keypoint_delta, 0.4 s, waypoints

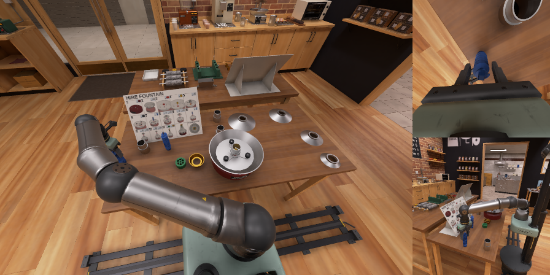R -478 617 396, 0 100 0, 97 0 -23, 48. Base. Camera 710, 0 77 63, 100 0 0

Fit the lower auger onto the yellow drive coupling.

R500503499538499492461499510 B500500500
